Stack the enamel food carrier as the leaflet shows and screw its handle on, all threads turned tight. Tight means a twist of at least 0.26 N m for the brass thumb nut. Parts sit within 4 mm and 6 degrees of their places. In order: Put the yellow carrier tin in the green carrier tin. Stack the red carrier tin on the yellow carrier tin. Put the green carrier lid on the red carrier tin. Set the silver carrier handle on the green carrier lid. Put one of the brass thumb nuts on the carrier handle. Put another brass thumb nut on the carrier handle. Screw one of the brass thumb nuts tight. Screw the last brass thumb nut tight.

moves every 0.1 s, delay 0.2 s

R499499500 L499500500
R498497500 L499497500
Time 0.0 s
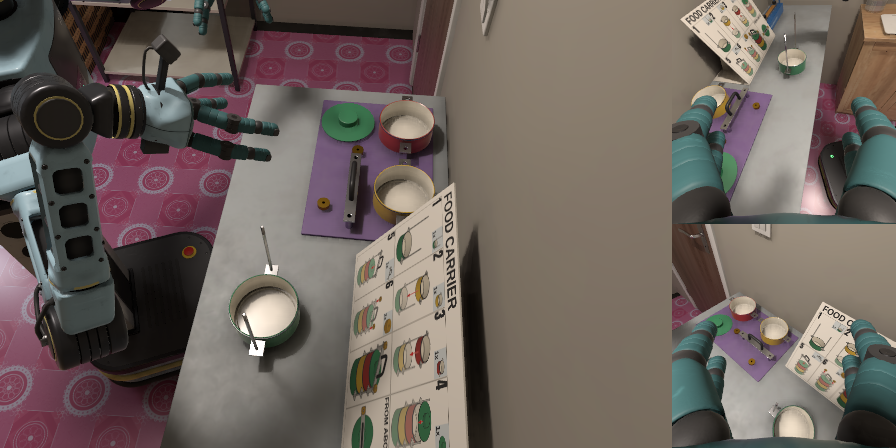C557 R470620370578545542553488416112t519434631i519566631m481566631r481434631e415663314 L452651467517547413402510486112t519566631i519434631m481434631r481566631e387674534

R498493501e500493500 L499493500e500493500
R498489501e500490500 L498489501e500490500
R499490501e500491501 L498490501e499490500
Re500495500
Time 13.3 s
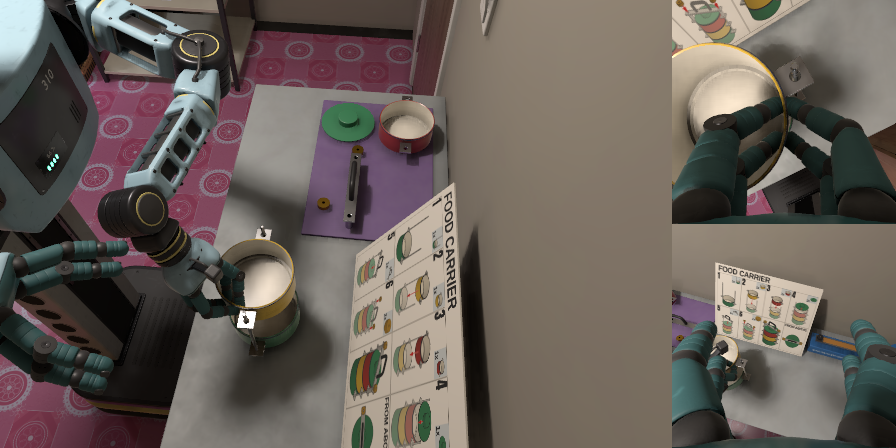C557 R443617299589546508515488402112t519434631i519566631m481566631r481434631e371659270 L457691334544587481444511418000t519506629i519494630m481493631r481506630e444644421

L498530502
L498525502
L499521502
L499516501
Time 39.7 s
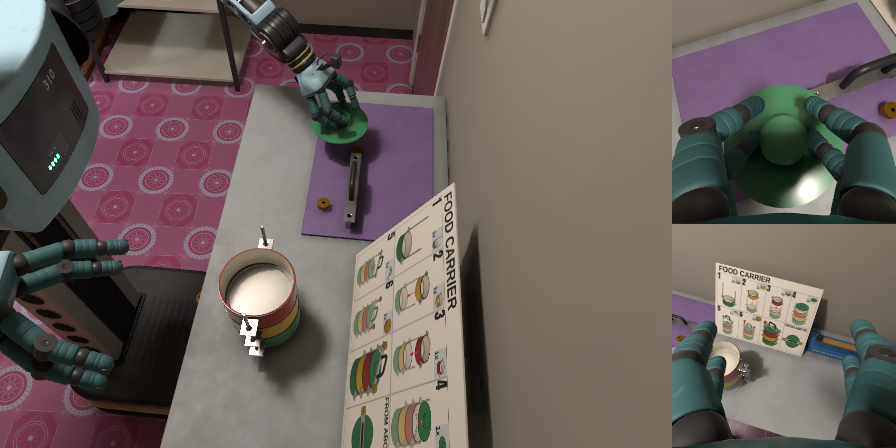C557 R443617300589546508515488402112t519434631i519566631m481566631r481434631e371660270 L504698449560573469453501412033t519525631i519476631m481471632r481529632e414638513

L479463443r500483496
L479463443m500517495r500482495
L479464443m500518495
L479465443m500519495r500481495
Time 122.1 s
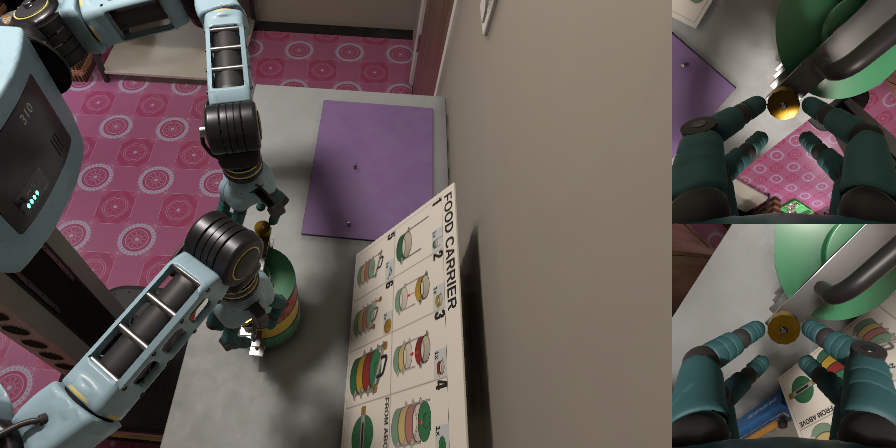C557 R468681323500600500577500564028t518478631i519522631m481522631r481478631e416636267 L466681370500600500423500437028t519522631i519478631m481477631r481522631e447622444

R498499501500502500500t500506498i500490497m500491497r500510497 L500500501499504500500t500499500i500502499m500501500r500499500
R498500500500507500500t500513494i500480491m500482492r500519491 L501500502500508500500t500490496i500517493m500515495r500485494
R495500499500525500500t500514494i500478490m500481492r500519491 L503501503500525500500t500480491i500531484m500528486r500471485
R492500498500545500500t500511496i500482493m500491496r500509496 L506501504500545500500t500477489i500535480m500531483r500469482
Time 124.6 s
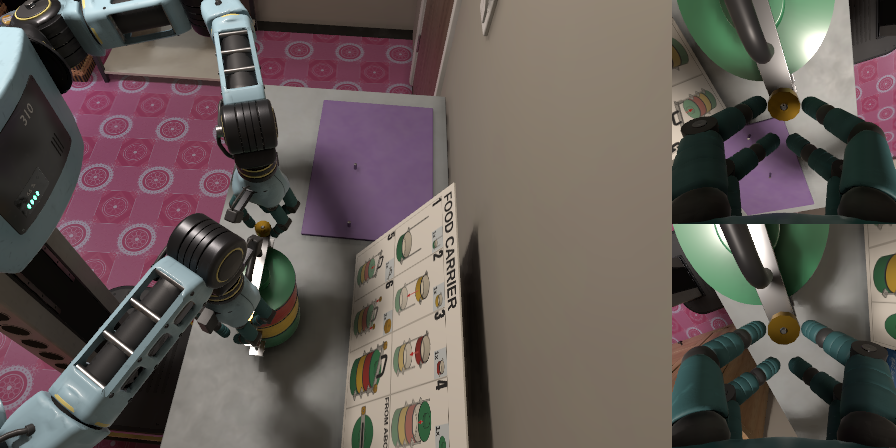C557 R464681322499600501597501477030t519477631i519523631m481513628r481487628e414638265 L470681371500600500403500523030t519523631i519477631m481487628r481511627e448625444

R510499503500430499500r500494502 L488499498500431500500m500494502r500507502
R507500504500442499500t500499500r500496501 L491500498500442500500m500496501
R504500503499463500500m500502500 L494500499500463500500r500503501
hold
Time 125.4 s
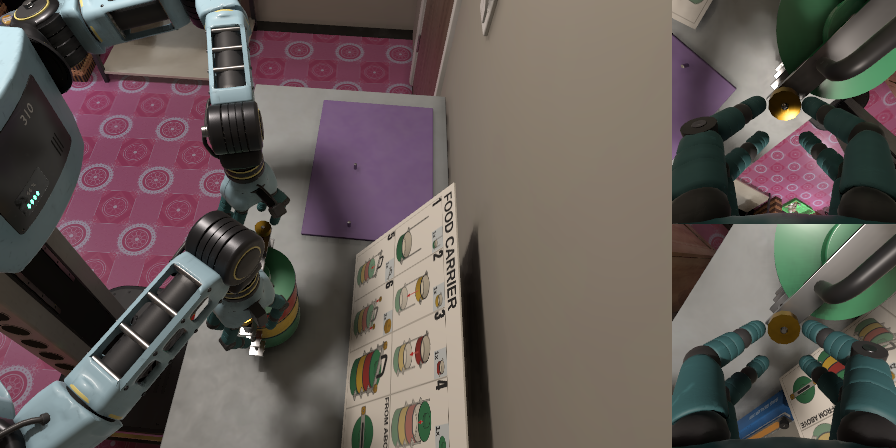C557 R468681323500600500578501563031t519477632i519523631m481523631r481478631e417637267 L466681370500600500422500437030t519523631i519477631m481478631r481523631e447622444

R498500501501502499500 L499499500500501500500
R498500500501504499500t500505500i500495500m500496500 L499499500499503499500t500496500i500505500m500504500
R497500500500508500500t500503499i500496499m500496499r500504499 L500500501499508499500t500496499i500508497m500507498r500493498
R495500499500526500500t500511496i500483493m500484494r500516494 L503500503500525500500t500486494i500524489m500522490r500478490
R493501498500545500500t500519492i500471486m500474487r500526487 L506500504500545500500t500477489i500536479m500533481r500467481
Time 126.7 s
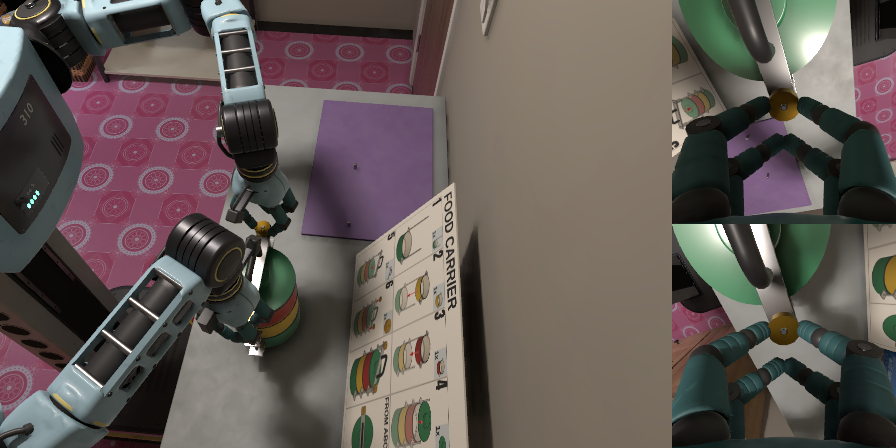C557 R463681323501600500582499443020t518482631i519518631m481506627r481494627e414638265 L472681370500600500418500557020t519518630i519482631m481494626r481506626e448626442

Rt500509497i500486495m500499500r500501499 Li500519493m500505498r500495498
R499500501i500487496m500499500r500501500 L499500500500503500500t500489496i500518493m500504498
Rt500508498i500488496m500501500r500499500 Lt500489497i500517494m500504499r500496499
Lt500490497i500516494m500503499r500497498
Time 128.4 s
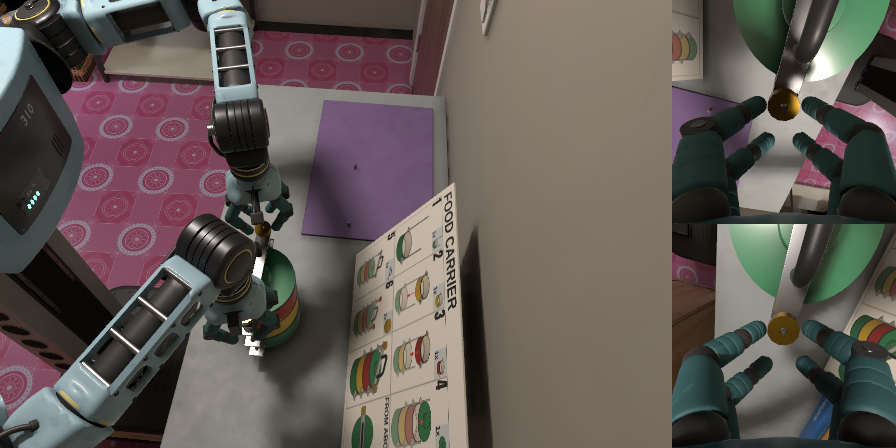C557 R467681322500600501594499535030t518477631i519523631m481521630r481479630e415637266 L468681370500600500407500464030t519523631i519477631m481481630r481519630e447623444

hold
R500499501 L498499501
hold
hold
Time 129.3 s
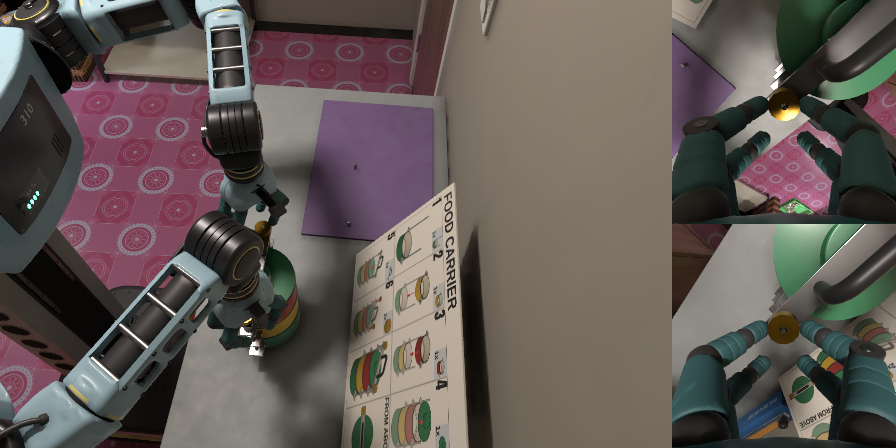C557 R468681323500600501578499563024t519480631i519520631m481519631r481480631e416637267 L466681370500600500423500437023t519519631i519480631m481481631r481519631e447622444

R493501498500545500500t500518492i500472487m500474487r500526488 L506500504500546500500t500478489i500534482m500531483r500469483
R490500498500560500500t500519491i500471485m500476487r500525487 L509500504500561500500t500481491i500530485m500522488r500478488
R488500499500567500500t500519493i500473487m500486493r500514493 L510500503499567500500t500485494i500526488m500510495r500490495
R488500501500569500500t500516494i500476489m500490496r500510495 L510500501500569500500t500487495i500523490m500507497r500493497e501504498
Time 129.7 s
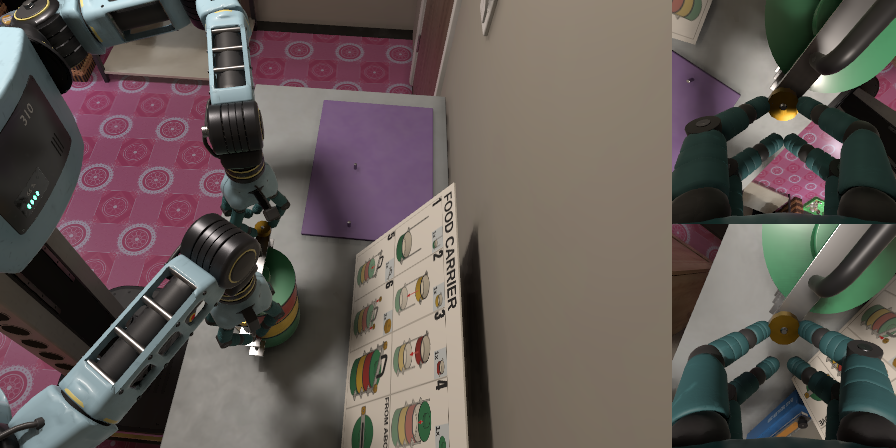C557 R466681322501600500596499527020t518482630i519518630m481505625r481494626e415637266 L468681370500600500404500473019t519517630i519481631m481494626r481505625e447624444

R489500503500570500500t500515495i500477491m500492497r500508497 L510500498500569500500t500489496i500521491m500505498r500495498
R490500505500570500500t500514495i500479492m500493497r500507497 L509500496500570500500i500519492m500504498r500496498
R491500506500566500500t500513496i500481493m500495498r500505498 L507500495500566500500t499490496i500518492m500503498r500497498
R494500505500548500500t500511497i500483494m500497499r500504499 L505500496500548500500t499490497i500517493r500497499
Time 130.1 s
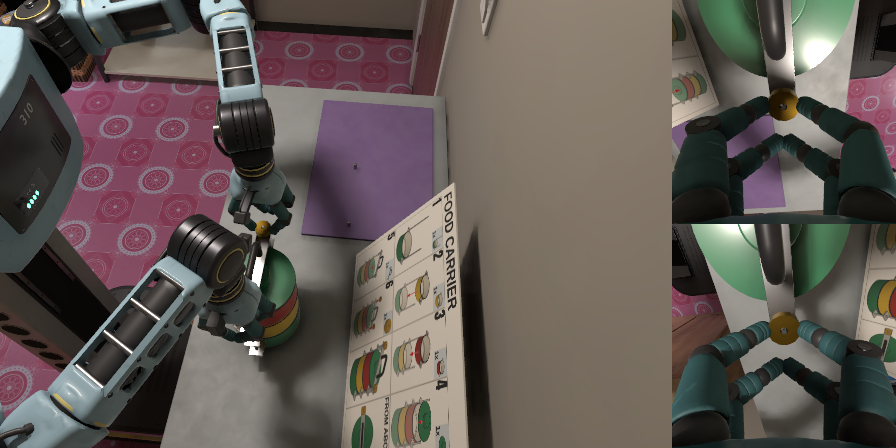C557 R463681322501600500587499451020t518482630i519518631m481505626r481493627e414637265 L472681370500600500413500549020t519518630i519481631m481493627r481506626e448625443

Rt501510497i500485495m500499500r500502499 L502500497500527500500m500503499
R498500502t501509497i500487496m500500499r500501500 Li500518493m500504498
Rt500508497i500489496m500501500r500499500 Lr500496498
Rt500507498i500490497m500502501r500498501
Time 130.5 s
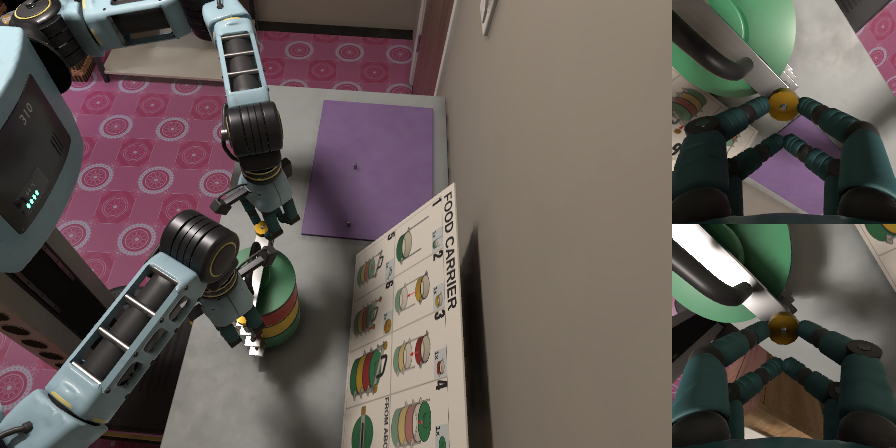C557 R461681323501600499561499420021t519482631i519518631m481506627r481492627e414638265 L473681369500600500440500580020t518518630i519481630m481493627r481506626e448626441

Rm500502501r500497501 Li500517494m500503499r500498499
Rt500503499i500495498m500501500r500499500 L499500501500499499500t500495498i500508497m500501499r500499499
R499500500500497500500t501500500i500499500m500499499r500501499 L499500501500497499500t500499500i500499500m500501500r500500501
R501499499500485500500t500498500i500502500m500501500r500499500 L497499503500485500500t500502500i500498500m500498500r500502500
R503499496500464500500t500496500i500504500m500504500r500497500 L495499505500464500500t500504500i500496500m500496500r500504500
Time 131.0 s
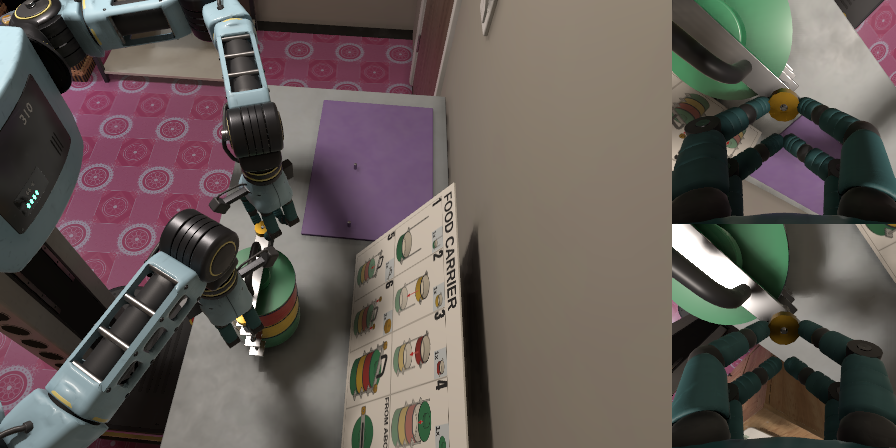C557 R461681324501600499560499420022t519481631i519519631m481508627r481490628e414638265 L473681369500600500440500580021t518518630i519481630m481493627r481506626e448626442

R506499495500446500500r500496500 L492499506500446500500
R508499496500436500500 L490498506500436500500
R509499497500432500500m500508502r500493502 L489498504500432500500i500501500m500492502r500508502e498492505
R510499499500431500500m500510503r500492503 L488499502500431500500i500501500m500491503r500510503
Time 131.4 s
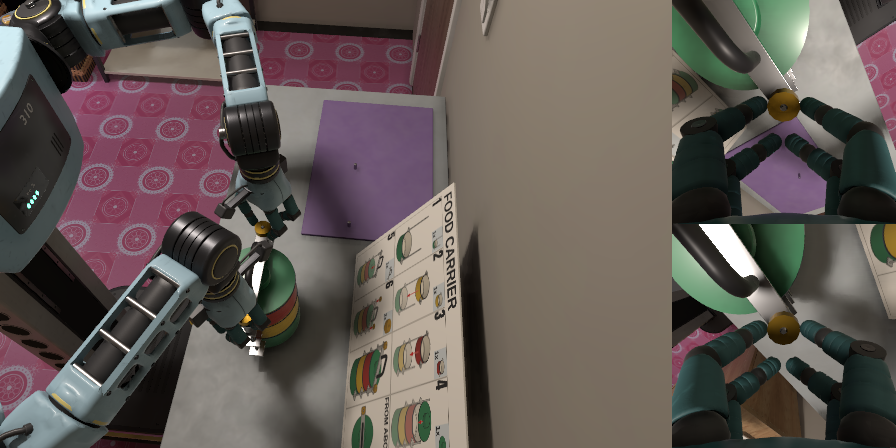C557 R463681322501600500591499458030t519477631i519523631m481511627r481488628e414638265 L471681370500600500409500542029t518522630i519477631m481489627r481510627e448626443

R510499501500430500500m500509503r500492503 L488500500500430500500m500491504r500510504
R510499504500430499500m500506502e507496506 L488499499500430500500i500499501m500494503r500507503
R508499504500442499500m500504501r500496501 L491499498500442500500m500496502
R504499504499463499500 L494500499500463500500r500503501
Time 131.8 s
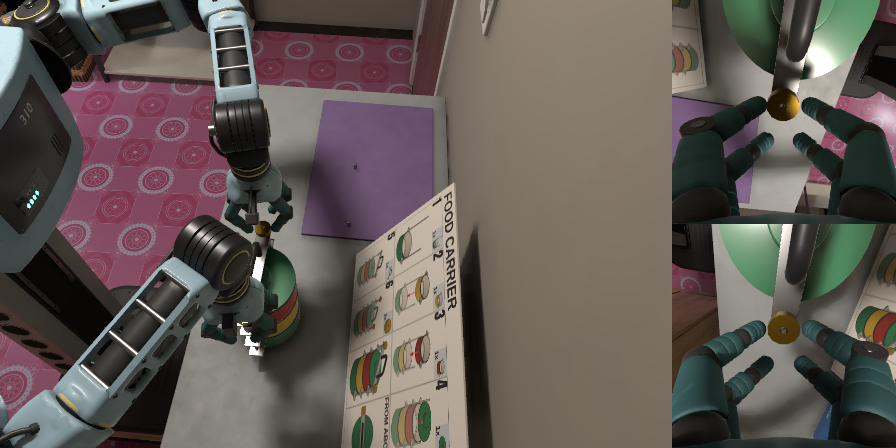C557 R466681322500600501597500526030t519477631i519523631m481520630r481480631e415638266 L468681370500600500403500475029t518522630i519478631m481481630r481519630e447623444

Lt500501501
Lm500499500
R499500500500499500500
Lm500499500
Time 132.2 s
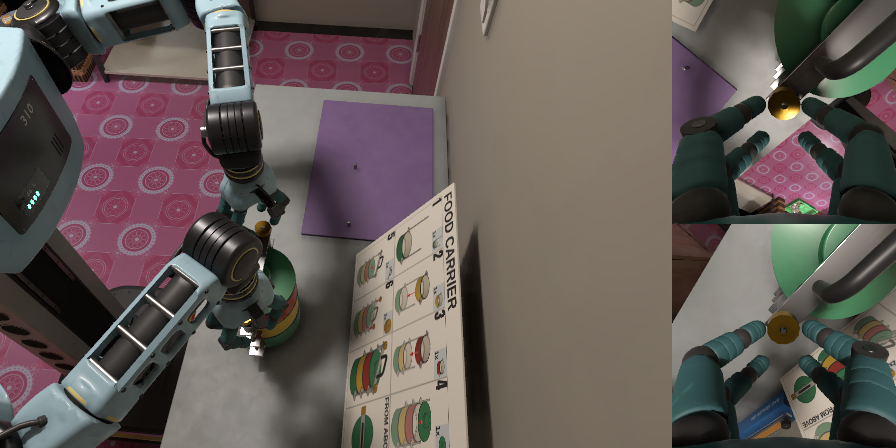C557 R468681323501600500578499563030t519477631i519523631m481522631r481477631e416637267 L466681370500600500422500437031t518523631i519476631m481478631r481522631e447622444

hold
R499499501t500504500i500495500m500496500r500505500 Lt500494500i500506500m500505500r500495500
L499499501500501500500
R499499501500501501500t500504500i500495500m500496500r500505500 L499499501499503500500t500498499i500503499m500502499r500498499
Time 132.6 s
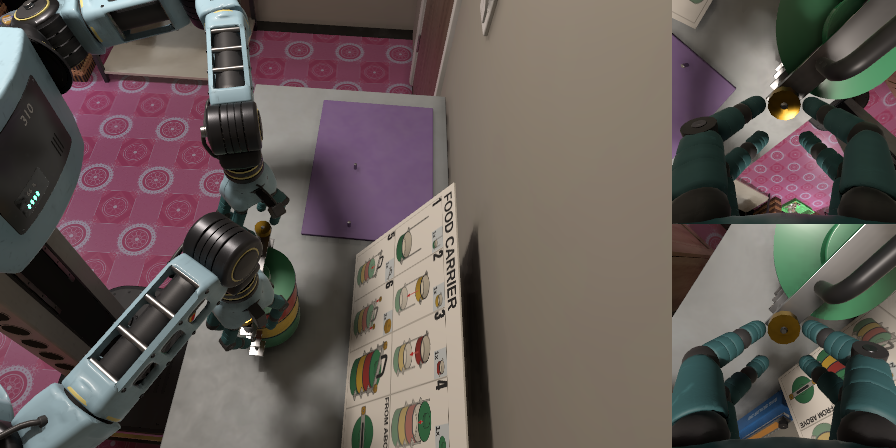C557 R468681323501600501578499563030t519477631i519523631m481522631r481477631e416637267 L466681370500600500422500437031t518523631i519477632m481477631r481523631e447622444

R498500500500503501500t500504499i500493498m500493498r500508498 L500499501499504500500t500493497i500512496m500511496r500489496
R498500500500508500500t500515494i500477490m500478491r500523490 L500500501500509500500t500486494i500521491m500520492r500480492
R495500499500526500500t500524488i500465480m500467481r500533480 L503500502500525500500t500481492i500529486m500526487r500474487
R492500497500545500500t500521490i500468483m500475486r500524485 L505500503500544499500i500529486r500480490
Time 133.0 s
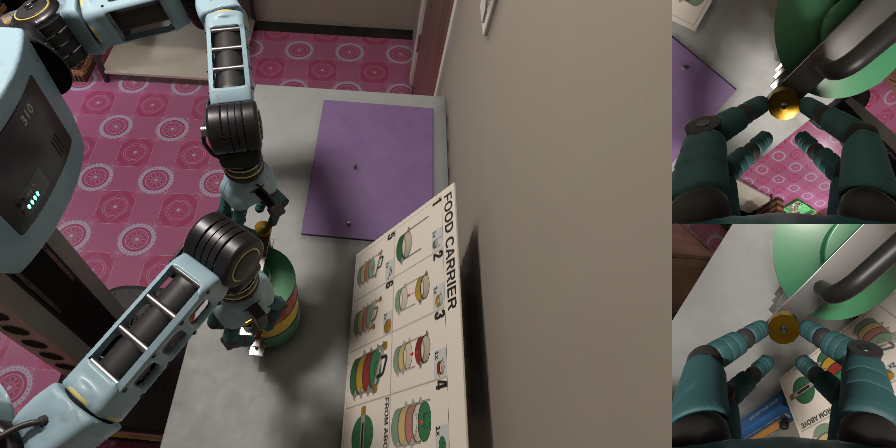C557 R468681323500600501579500561022t519481631i519519631m481516630r481485630e416637267 L467681370500600500420500440022t518519631i519481631m481486629r481514629e447623444

R490500498500560500500t500517493i500473486m500486492r500514492 L508500503500559499500t500484494i500526488m500511494r500489494e501505500
R489499499500566500500t500515494i500475488m500489494r500511494 L509500502500566500500t501486495i500524489m500509496r500491496e501504499
R488499501500568500500t500514494i500477489m500490495r500509495 L509500500500568500500t501487496i500522491m500507497r500493497
R489500503500569500500t500513495i500478490m500492496r500508495 L509500498500568500500t500488496i500521491m500506497r500494497
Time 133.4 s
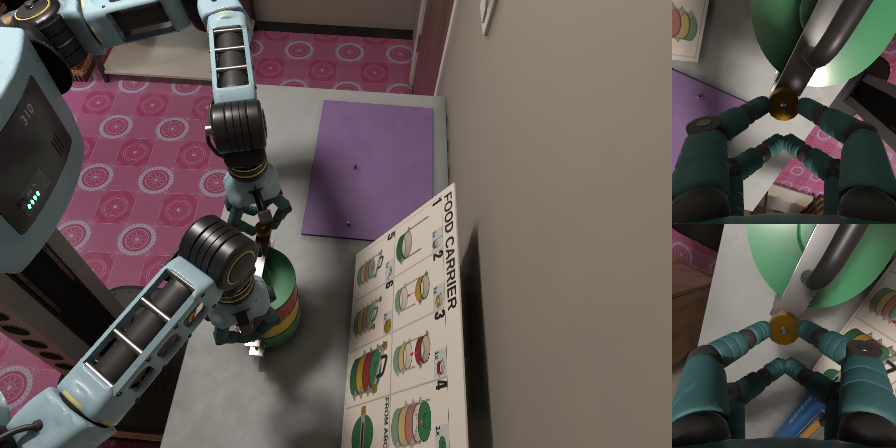C557 R466681322500600500600500508020t519482630i519518630m481506626r481495626e414637265 L469681371500600500400500493020t518518630i519482631m481494626r481506626e447624444

R489500505500569500500i500479491r500508496 L508500496500568500500t500489496i500519492m500505498r500495498
R490499507500566500500 L507500494500565500500i500518493m500504498r500496498
R493499505500548500500i500478490 L504500495500547500500t500490497i500517494m500503499r500497499
Rr500509495 L502500497500527500500t500491497i500516494r500498499
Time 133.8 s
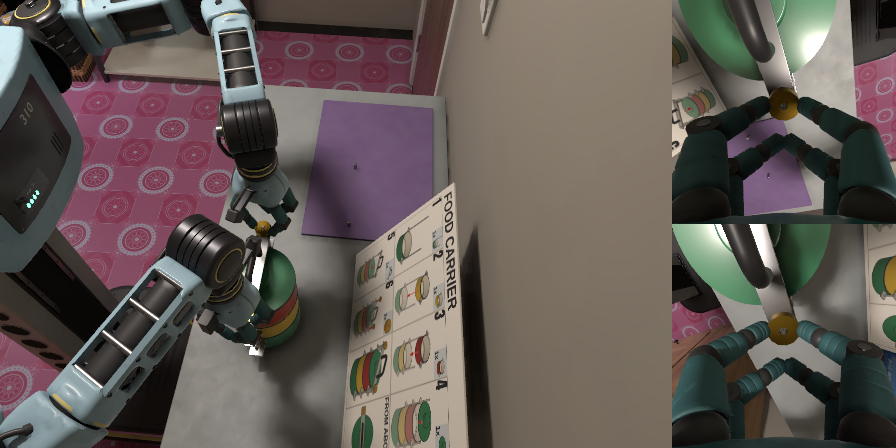C557 R462681323501600500577499436020t518482630i519518630m481506626r481495626e413637264 L472681370500600500423500564020t519518630i519482631m481494627r481506627e448626442

Lm500502499
R499500501500503500500 Li500515494r500498499
Lt500491497m500502499
Lr500498499
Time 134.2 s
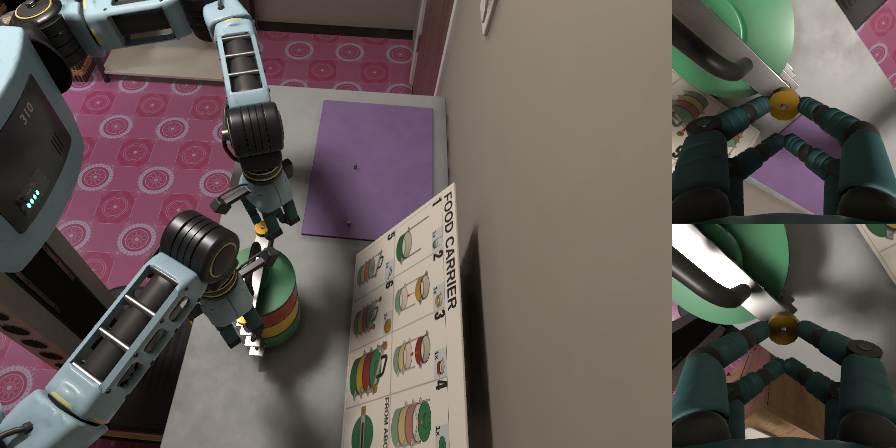C557 R461681323501600500560499420020t518482630i519518630m481506626r481495626e414638265 L473681369500600500440500580021t519518630i519482631m481493627r481507627e448626441

hold
R499499500500499500500t500507498i500489496m500495498r500505498 L498500501500499500500t500495499i500508498m500501500r500499500
R499499500500497500500t500499500i500501500m500499500r500500501 L498500501500497500500t500499500i500500501m500500499r500499500
R501499499500485500500t500498500i500502500m500502500r500498500 L497499502500484500500t500502500i500498500m500498500r500502500
R503499497500465500500t500497500i500503500m500503500r500497500 L494499504500464500500t500504500i500496500m500496500r500504500
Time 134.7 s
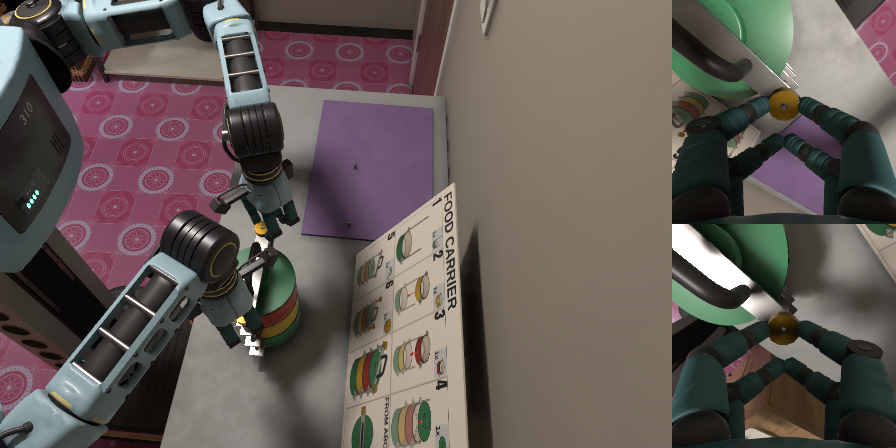C557 R462681323501600500560500420022t518481630i519519630m481507627r481494627e414638265 L473681369500600500439500579022t519519631i519481631m481493627r481507627e448626441

R506499495500446500500 L492499505500446500500i500497499
R508499495500436500500 L490499506500436499500e498493507
R509499497500432500500m500501500 L489499505500432499500t500499500m500492502r500508502e498492506
R510499500500431500500 L489499503500431500500t500500501m500491503r500510503e498491504
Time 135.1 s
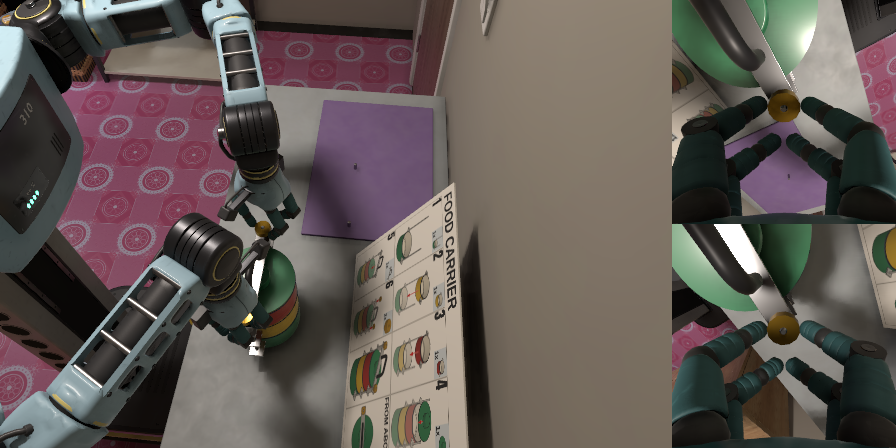C557 R464681322500600500594500467028t518478630i519522630m481510627r481491627e414638265 L471681370500600500405500532029t519523631i519477631m481489627r481511627e448626443

R510499502500430500500t500501500m500507502r500492502 L489499500499431500500m500491503r500510503
R510499503500430500500t500500501i500501500m500510503r500489503 L489499498499431500500t500501500m500493502
R507499504500442500500m500510503r500489503 L490499498500442500500r500504501
R504499503500463499500 L493500499500463500500m500497501
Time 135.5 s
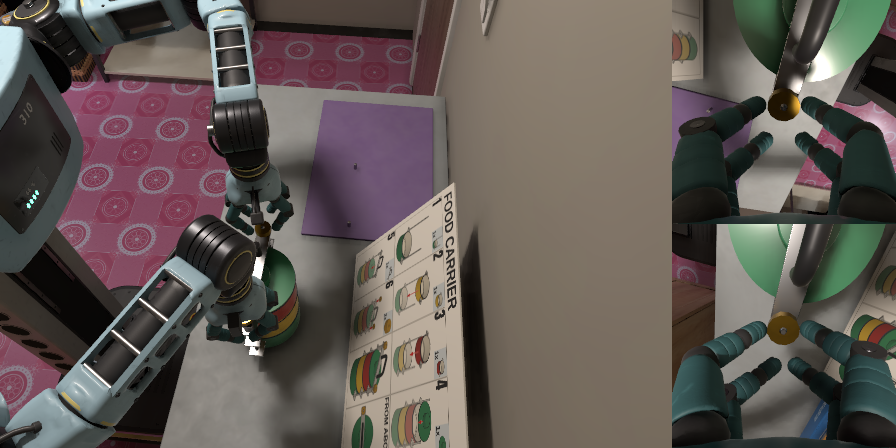C557 R467681322500600501594500535028t518478630i519522630m481515628r481486628e415638266 L468681370501600500406500465029t519523631i519477631m481480630r481520630e447623444

Rm500504501r500496501
Rt500499500i500501501m500503501r500497501
L499499500
Rm500502501
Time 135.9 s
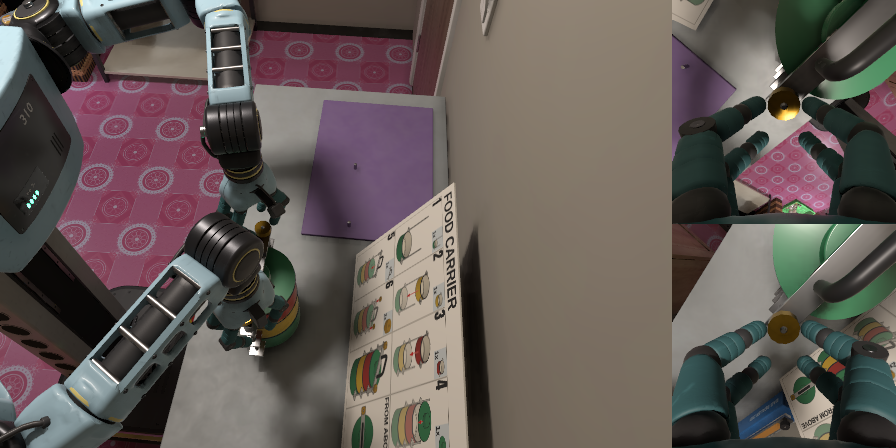C557 R468681323500600501578499563029t518478631i519523631m481521630r481479630e416638267 L466681370501600500423500437030t519523631i519477631m481477631r481522631e447622444

R499500501499500500500t500505500i500495500m500496501r500504501 Lt500495500i500504500m500505500r500496500
Rr500504500 L499499501500501500500
R499500501499502500500t500505500i500495500m500495500r500504500 L500499501500502501500t500495500m500505500
R498500501499503500500t500506498i500489497m500490497r500510497 L500500502500503501500t500499500i500500501m500501500r500500501
R498500500500508500500t500514494i500477490m500479490r500522490 L501500502500508500500t500490496i500515495m500515494r500486495
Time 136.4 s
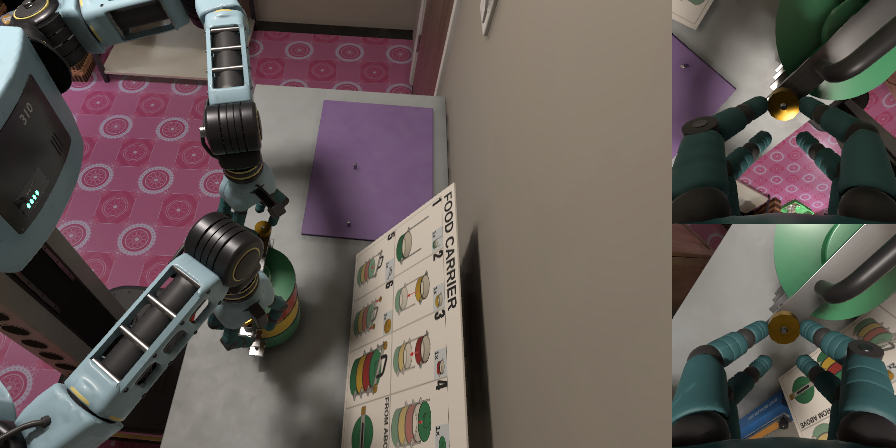C557 R468681323500600500578500563023t518481631i519520631m481518631r481481631e417638267 L466681370500600500422500437024t519519631i519479631m481482631r481519631e447622444

R495500499500525500500t500518492i500472486m500475487r500525487 L503501503500525500500t500481491i500529486m500528486r500472486
R493500498500545500500t500514494i500477489m500486493r500514493e496498496 L506500504500545500500t500478490i500531484m500528484r500471484
R490500498500560500500t500511496i500480492m500494498r500505498e495497495 L508500504500559500500t500482492i500527487m500514492r500486492
R489500499500566500500i500482493m500496499r500504499 L509500502500566500500t500485494i500523489m500509495r500491495
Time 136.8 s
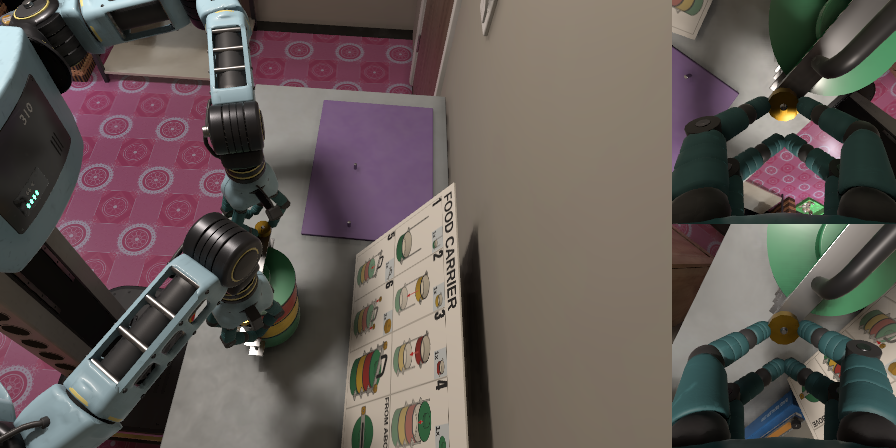C557 R467681322500600500590500543020t518482630i519518631m481506626r481495626e416638267 L467681370500600500410500457020t519517630i519481630m481495626r481506626e447623444

R488500501500568500500t500510497i500484494m500497499r500503499 L510500500500568500500t500487495i500520491m500507497r500493497e501504496
R489500503500569500500r500503499 L510500498500569500500t500488496i500519493m500505498r500494498
R490500505500569500500t501509497i500486495m500498499r500502499 L509500496500569500500t500489496i500518493m500504498r500495498
R491500506500566500500t501508497m500499499r500501499 L507500495500565499500i500517493m500504498r500496498
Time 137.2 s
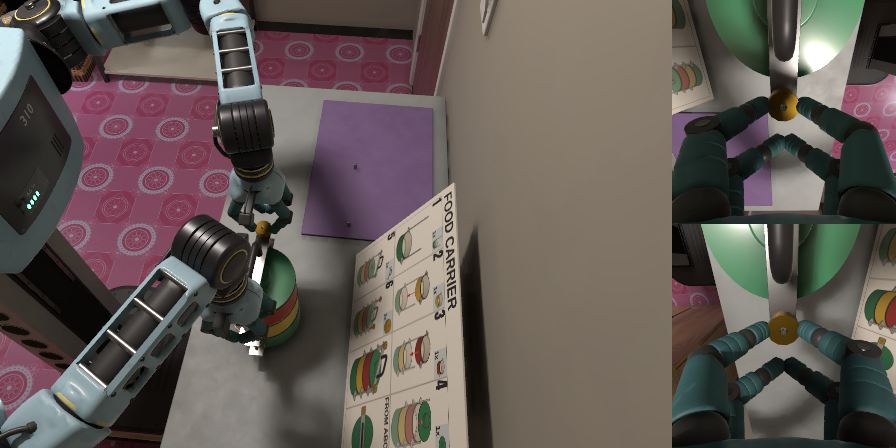C557 R463681322500600500592500460021t518481631i519518631m481506627r481494627e414637265 L471681370500600500408500540020t519518630i519481630m481495626r481507627e448625443

R494500505500548500500i500487495 L505500496500547499500t500490497i500516494m500503499
Ri500488495m500499499 L502500497500527500500t500491497i500515495m500502499r500497499
R498500502t500511496i500485494m500496498r500504498 L500500499r500498499
Rt500513496i500482493m500493497r500507497 Li500514495m500502499
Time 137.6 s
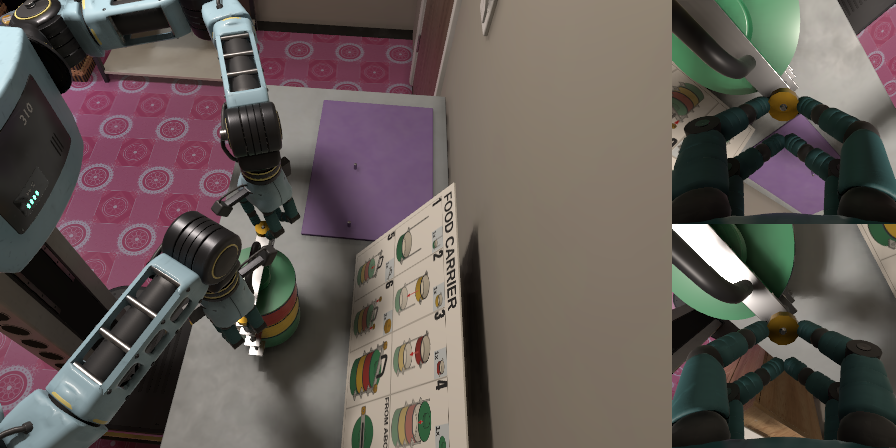C557 R461681323500600500562500422021t518481630i519518631m481507627r481493627e414637265 L473681369500600500437500578021t519518630i519481630m481494627r481507627e448626441

Rt500514495i500479491m500491496r500509496
Lt499491497r500498499
R500500500500499500500t500507498i500489496m500496498r500504498 L499500500500499499500t500496499i500507498m500501500r500499500
R500499500500498500500t500499500i500501500m500501500r500499500 L499500501500497499500t501500500i500501500m500500499r500499500
R501499499500485500500t500498500i500502500m500503500r500497500 L497499502500485500500t500502500i500498500m500498500r500502500
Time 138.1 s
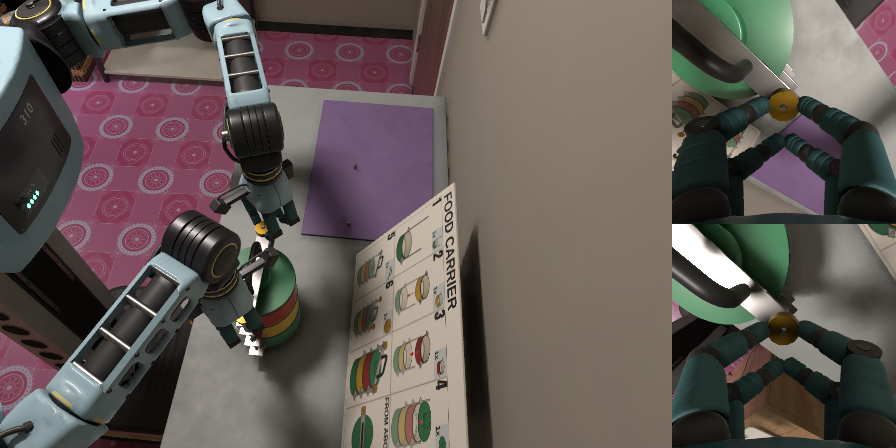C557 R461681323500600500561500421021t518481630i519518630m481506627r481494626e414637265 L473681369500600500439500579022t519519631i519481631m481494627r481508627e448626441

R503498497500465500500t500497500i500504500m500504500r500496500 L495498504500465500500t500504500i500496500m500496500r500504500
R506498496500446500500 L492498506500447500500
R508498496500436500500i500501500 L490498506500436500500i500498500
R509498497500432500500t500499500 L489498505500432500500i500501500m500492502r500507502e498493506
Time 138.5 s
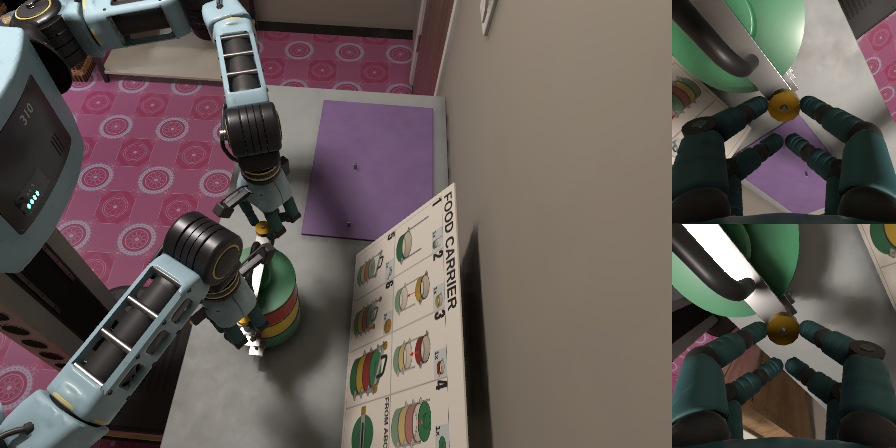C557 R463681322500600500582500443028t518478630i519521631m481510627r481490627e414638265 L472681370500600501418500557028t519522631i519478631m481491627r481510627e448626442

R510499499500431500500 L488499503500431500500t499500500i500501500m500490503r500509503e498492504
R510499501500431500500t500501500m500506502r500494502 L488500500500430500500i500500501m500490503r500509503
R509499503500430500500t501501500i500501500m500509503r500491503 L488499498500430500500i500499500m500493502r500507502
R507499504500442500500t501500500m500510503r500490503 L491500498500442500500
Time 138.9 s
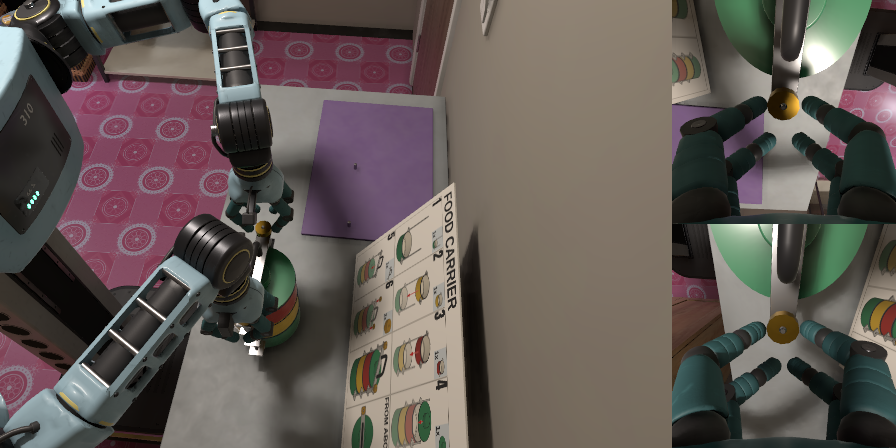C557 R466681322500600500599500516028t518477630i519521631m481511627r481489627e415638266 L469681370500600500401500484029t519523631i519478631m481482629r481518630e447623444

R504499504500463499500m500507502r500493502 L494499498500463500500m500497501
Rt500499501r500496502
Rm500503501r500497501 L498499500
Rr500498501
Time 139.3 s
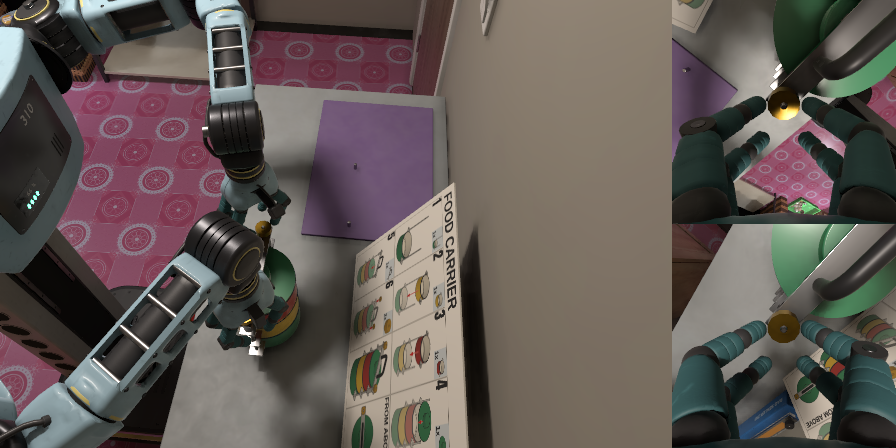C557 R468681323500600500578500562029t519477631i519522631m481521630r481479630e417638267 L467681370500600501422500437030t518523631i519477631m481478631r481522631e447622443

hold
Rt500506500i500495501m500495501r500504501 Lt500495500i500505500m500505500r500495500
R499500501500498500500i500491500m500491500 L499500501499497499500t500498499i500504499m500504499r500496499
R499500501500496500500t500506500i500496500m500495500r500505500 L498500501499493499500t500489496i500518494m500518494r500482494
R500500501500495500500t500500499i500500499m500495500r500506500 L498501501500492499500t500501500i500499500m500504500r500496500
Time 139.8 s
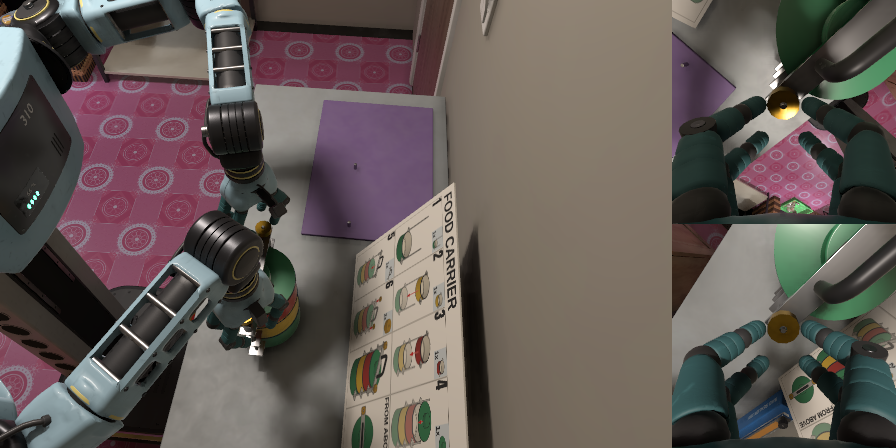C557 R468681323500600500577500563025t519480631i519520631m481520631r481479631e417638267 L467681370500600500423500437025t518520631i519479631m481479631r481520631e447622444

R500501501500495500500t500507498i500491497m500493498r500508497 L498501501500494500500t500503501m500501502r500499502
Rt500518493i500474489m500477489r500523489 Lt500501501i500501500m500497502r500504502
R499501501t500527487i500461478m500466478r500534478 L499501501t500488496i500520493m500515493r500485493
R499501501t500529484i500458473m500469477r500531478 Lt500477490i500534483m500531482r500469482
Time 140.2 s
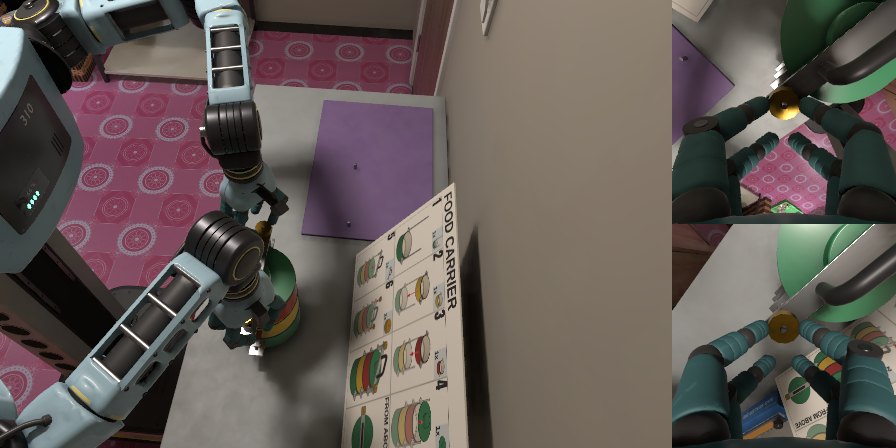C557 R468681323500600500574500567022t519481631i519519631m481512630r481487630e417638268 L466681370500600500428500431026t518521631i519479630m481486630r481514630e447622444

Rm500472480 L499501500t500473486i500539475m500534476r500466476
R499501501m500473480 Lt500474487i500538476m500527481r500473481
Lt500474487i500539475m500528480r500473480
hold
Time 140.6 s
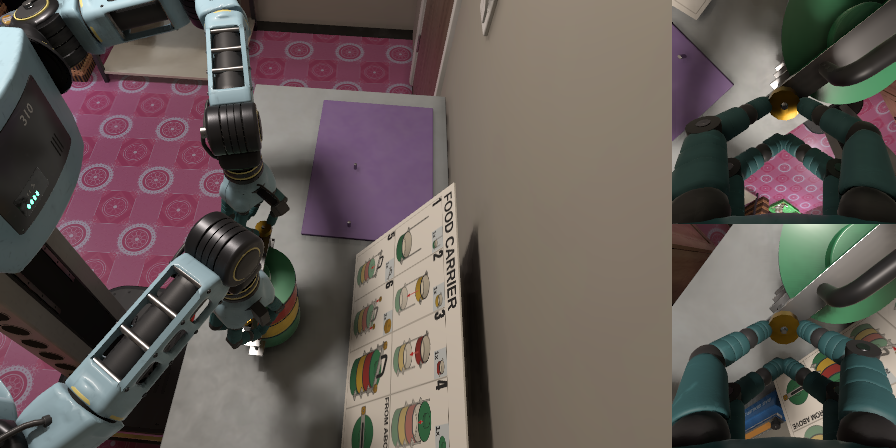C557 R468681323500600500573500568019t519483630i519518631m481504627r481495627e417638267 L466681370500600500428500430019t518518629i519482630m481495627r481505626e447622444

hold
R498501500499508500500 L500500501500507500500
R497501499499516500500 L501500502500514500500
R496501499499522500500e500497500 L502500503500520500500
R496501498500524500500 L502500503500522500500
R496501499500525500500 L503500502500522500500
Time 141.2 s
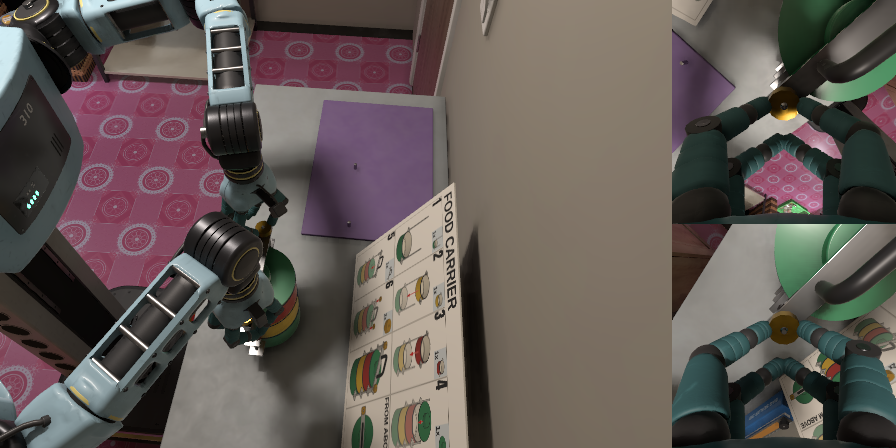C557 R468681322500600500583500555019t518483630i519518631m481504627r481495627e416638267 L467681370500600500419500442019t519518629i519482630m481495627r481505626e447623444

R496501499500526500500 L503500502500522500500
R495501499500526500500 L503500502500523500500
R495501499500526500500 L503500502500523500500
R495501499500525501500 L503500501500523500500
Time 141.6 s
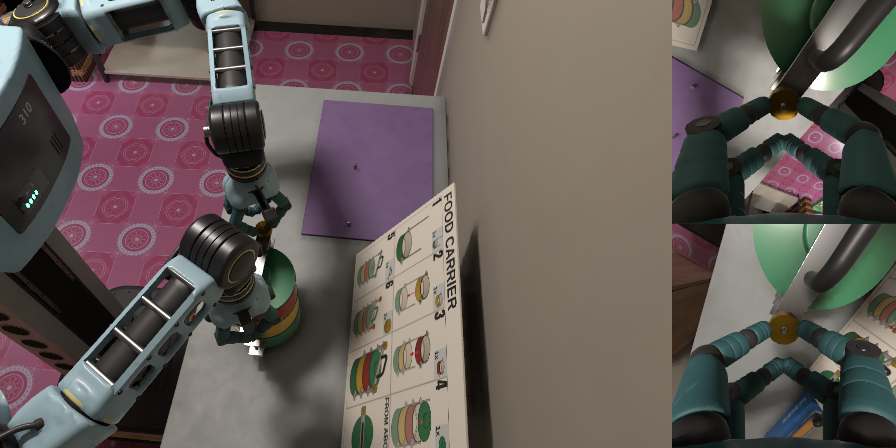C557 R467681322500600500594500533019t518483630i519518631m481504627r481495627e415638266 L468681371501600500408501461019t519518629i519482630m481495627r481505626e447623444

R496501500499526501500 L502500501500523500500
R496501500499526501500 L502500501500523500500
R495501500499526500500 L502500501500523500500
R495501500500526500500 L502500500500523501500
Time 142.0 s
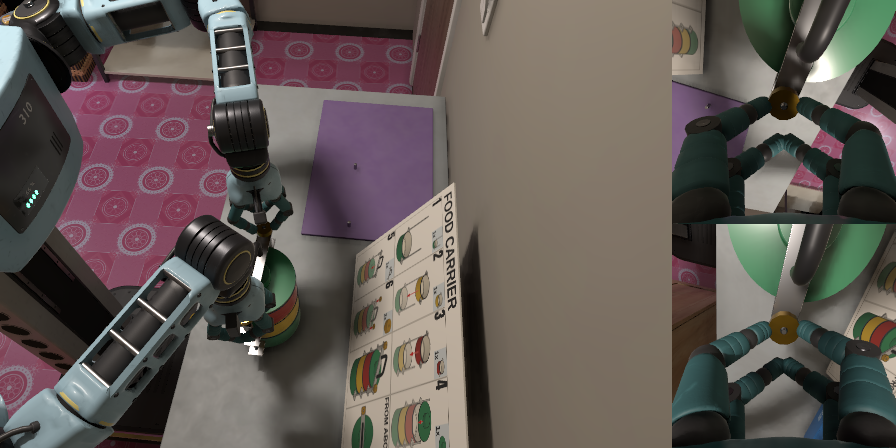C557 R465681322500600500600500506019t518483630i519518631m481504627r481495627e415638266 L469681371501600500401501485019t519517629i519482630m481495627r481505626e447624445

R495501501500526500500 L502500500500523501500
R495501501500526500500 L502500500500523500500
R495501501500526500500 L502500499500523500500
R496501501500526500500 L502500499500523500500
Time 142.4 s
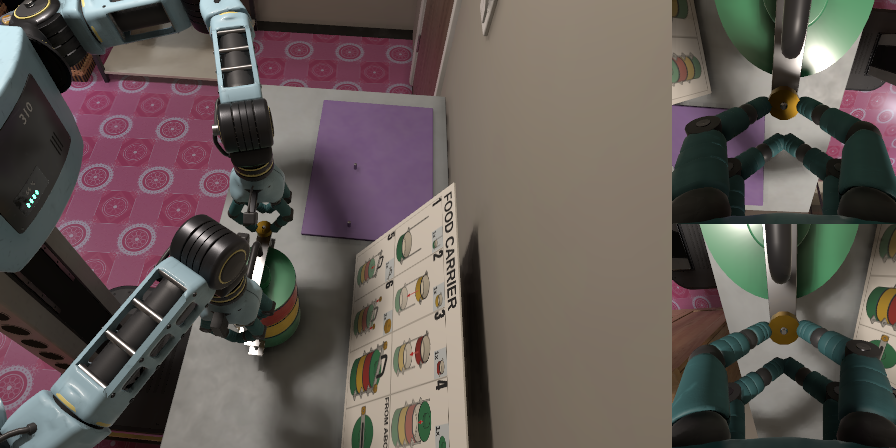C557 R464681322500600500597500475019t518483630i519518631m481504627r481495627e414638265 L470681371500600500401500513019t519518629i519482630m481495627r481505626e448625444

R496501502500525501500 L501500499500522500500
R497501501500519501500 L500500499500517500500
hold
hold
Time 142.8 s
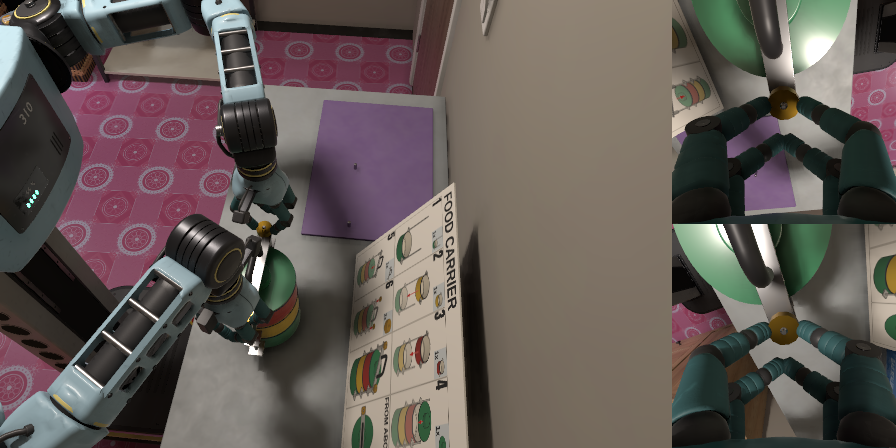C557 R463681322500600500589500454019t517483630i519518631m481504627r481495627e414638265 L471681371500600500405501533019t519517629i519482630m481495627r481505626e448626444

L498500500t499475488i501540474
Rt502528485i499458472
hold
R499500500500500500500 L499500500500500500500
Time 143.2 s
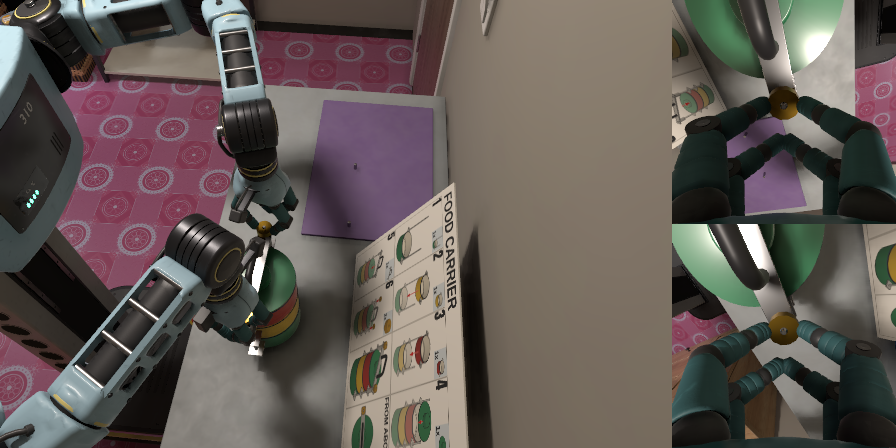C557 R463681322500600500587500451019t517483630i519518631m481504627r481495627e414638265 L472681371500600500407501535019t520518629i519482630m481495627r481505626e448626444

hold
hold
hold
R499499501500500500500 L499500501500500500500i501540474
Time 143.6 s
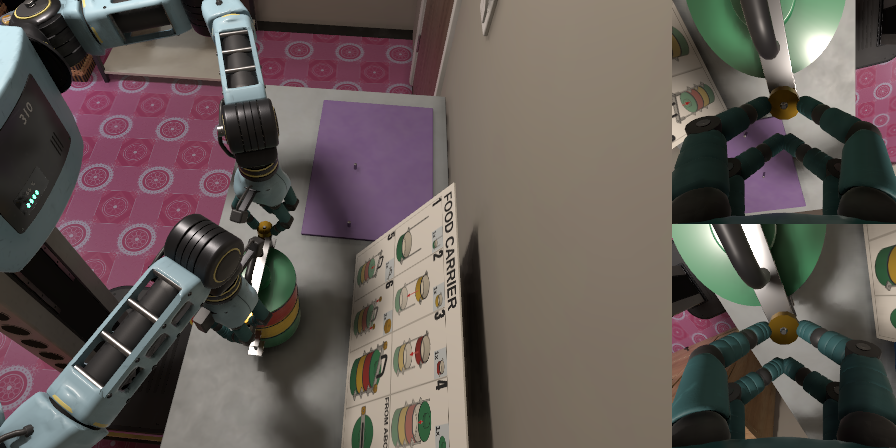C557 R463681322500600501588500453019t518483630i519518631m481504627r481495627e413638265 L472681371501600500406501535019t520518629i519482630m481495627r481505626e448626444

Li501540474
Rt501528486r500527480 Lm500527480
Rm500474480r500526480 Lm500526480r500474480
Rm500475480r500525480 Lm500525480r500475480
Rt500515494i500476489m500488491r500512491 Lt499487496i500523490m500512492r500488492
